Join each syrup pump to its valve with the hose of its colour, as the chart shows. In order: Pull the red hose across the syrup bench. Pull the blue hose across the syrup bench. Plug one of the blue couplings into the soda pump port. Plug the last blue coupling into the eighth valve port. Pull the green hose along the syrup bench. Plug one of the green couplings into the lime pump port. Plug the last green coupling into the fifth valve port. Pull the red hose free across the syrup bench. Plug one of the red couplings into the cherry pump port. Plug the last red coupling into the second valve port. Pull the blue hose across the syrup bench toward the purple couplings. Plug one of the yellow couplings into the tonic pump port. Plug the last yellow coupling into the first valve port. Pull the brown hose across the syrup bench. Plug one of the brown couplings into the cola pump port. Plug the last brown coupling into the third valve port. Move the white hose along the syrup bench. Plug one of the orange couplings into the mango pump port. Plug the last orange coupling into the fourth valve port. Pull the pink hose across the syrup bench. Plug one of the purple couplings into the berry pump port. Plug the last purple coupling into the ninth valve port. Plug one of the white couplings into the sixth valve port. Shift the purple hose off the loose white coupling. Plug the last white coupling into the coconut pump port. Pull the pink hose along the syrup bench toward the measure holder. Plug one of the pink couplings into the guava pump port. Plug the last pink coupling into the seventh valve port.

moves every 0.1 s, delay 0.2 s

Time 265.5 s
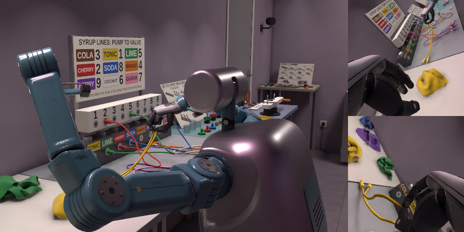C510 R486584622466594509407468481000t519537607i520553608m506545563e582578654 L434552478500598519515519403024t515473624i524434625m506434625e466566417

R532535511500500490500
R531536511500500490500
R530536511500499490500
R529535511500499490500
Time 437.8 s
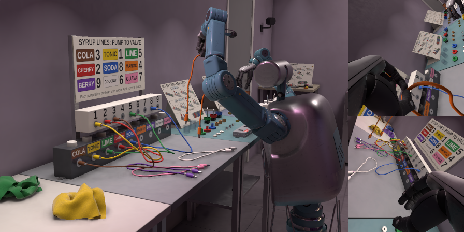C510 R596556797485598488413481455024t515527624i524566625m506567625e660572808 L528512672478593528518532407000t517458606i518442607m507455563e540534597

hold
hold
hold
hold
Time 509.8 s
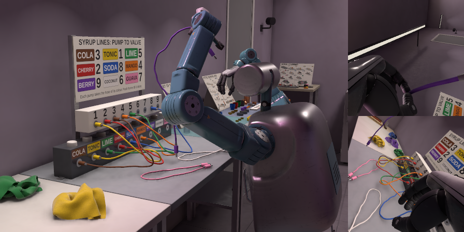C510 R564556730485598488413481455024t515527624i524567626m506566625e631570740 L515484614456538581467577446000t517465606i520450608m506455563e506542524

hold
hold
hold
hold
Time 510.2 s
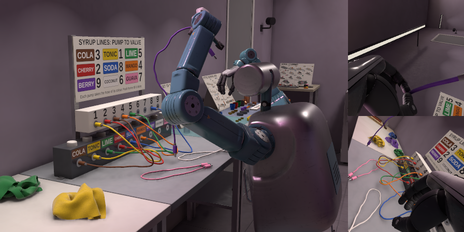C510 R564556730485598488413481455024t515527624i524567626m506566625e631570740 L515484614456538581467577446000t517465606i520450608m506455563e506542524

hold
hold
hold
hold
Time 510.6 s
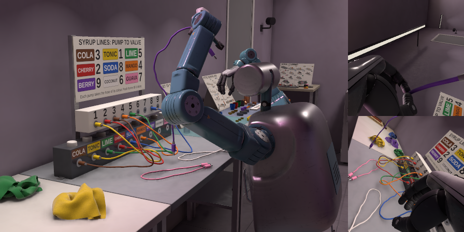C510 R564556730485598488413481455024t515527624i524567626m506566625e631570740 L515484614456538581467577446000t517465606i520450608m506455563e506542524

hold
hold
hold
hold
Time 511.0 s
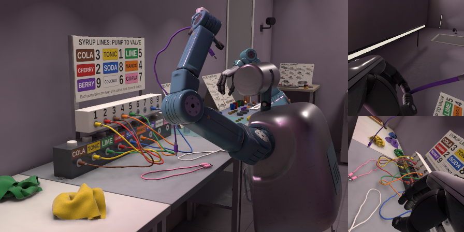C510 R564556730485598488413481455024t515527624i524567626m506566625e631570740 L515484614456538581467577446000t517465606i520450608m506455563e506542524

hold
hold
hold
hold
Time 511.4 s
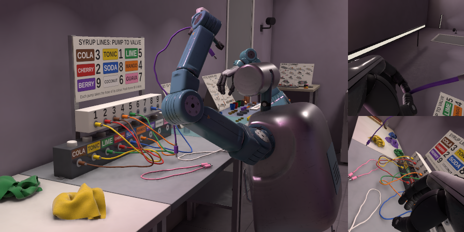C510 R564556730485598488413481455024t515527624i524567626m506566625e631570740 L515484614456538581467577446000t517465606i520450608m506455563e506542524

hold
hold
hold
hold
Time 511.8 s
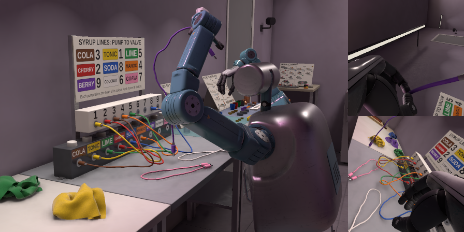C510 R564556730485598488413481455024t515527624i524567626m506566625e631570740 L515484614456538581467577446000t517465606i520450608m506455563e506542524

hold
hold
hold
hold
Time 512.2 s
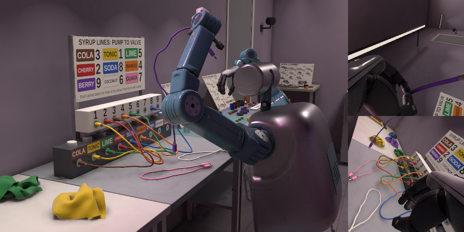C510 R564556730485598488413481455024t515527624i524567626m506566625e631570740 L515484614456538581467577446000t517465606i520450608m506455563e506542524

B500496500
B499489500
B498481500
B497474500
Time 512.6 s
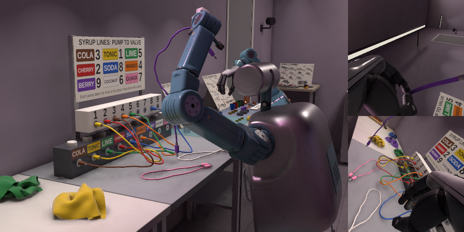C510 R564556731485598488413481455024t515527624i524567626m506566625e632570742 L516484614456538581467577446000t517465606i520450608m506455563e507542526

B497468500
B497462500
B496456500
R501500501 B495450500
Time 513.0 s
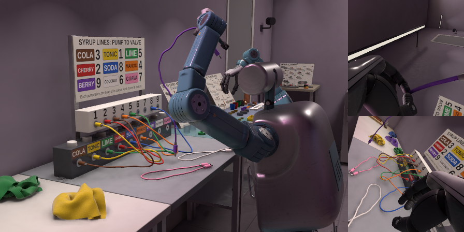C510 R571556741485598488413481455024t515527624i524567626m506566625e640570753 L522484625456538581467577446000t517465606i520450608m506455563e514542538

B495445500
B494441501
B494438501
B494435500
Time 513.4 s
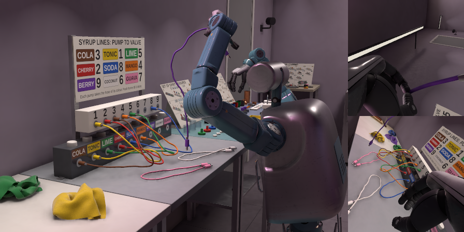C510 R583555761485598488413481455024t515527624i524567626m506566625e653570774 L535484644456538581467577446000t517465606i520450608m506455563e527542558

B494433500
B493431500
B493430500
B494430500
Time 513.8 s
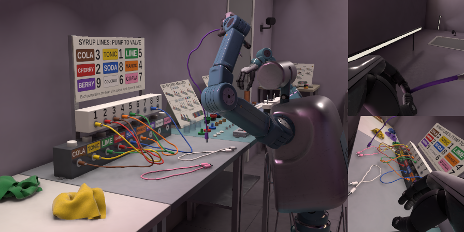C510 R599556786485598488413481455024t515527624i524567626m506566625e668570799 L550484669456538581467577446000t517465606i520450608m506455563e543542583

B494431500
B494433500
B494435501
B494437501
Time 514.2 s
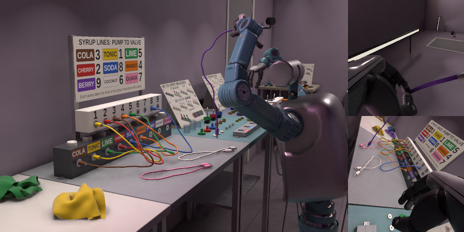C510 R615556813485598488413481455024t515527624i524567626m506566625e685570825 L567484696456538581467577446000t517465606i520450608m506455563e560542610

B494441500
B494446500
B495451500
B496456500
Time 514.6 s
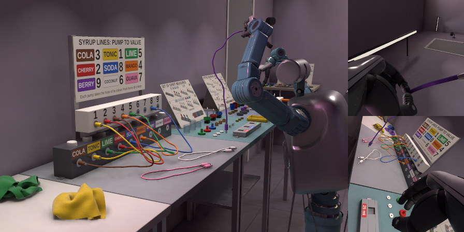C510 R630556836485598488413481455024t515527624i524567626m506566625e699570848 L582484719456538581467577446000t517465606i520450608m506455563e574542632

B497461500
B497468500
B498475500
B498482500
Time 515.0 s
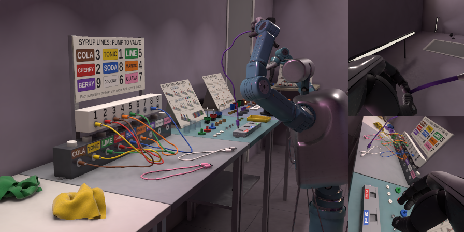C510 R640556852485598488413481455024t515527624i524567626m506566625e708570863 L592484735456538581467577446000t517465606i520450608m506455563e583542647

B499488500
hold
hold
hold
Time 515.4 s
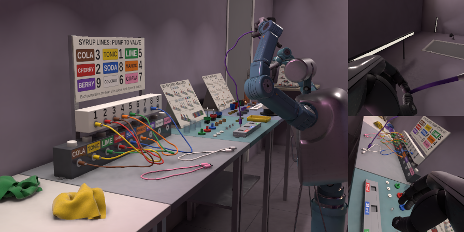C510 R644556858485598488413481455024t515527624i524567626m506566625e711570868 L596484741456538581467577446000t517465606i520450608m506455563e586542652

hold
hold
hold
hold
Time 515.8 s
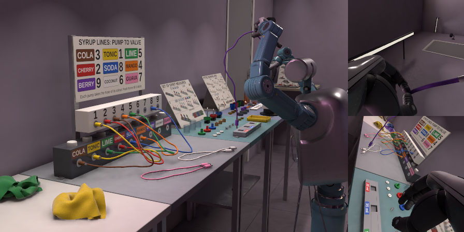C510 R644556858485598488413481455024t515527624i524567626m506566625e711570868 L596484741456538581467577446000t517465606i520450608m506455563e586542652

hold
hold
L497500503498499499500
L494500506496497497500
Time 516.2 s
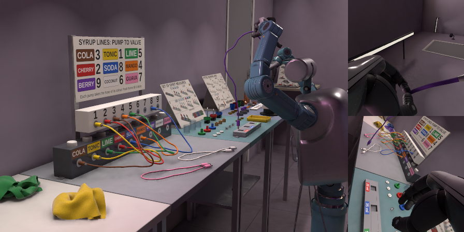C510 R644556858485598488413481455024t515527624i524567626m506566625e711570868 L596484741456538581467577446000t517465606i520450608m506455563e586542652

L493501508495496496500
L493501508495496496500
L492500508496495495500
L492500508496495495500
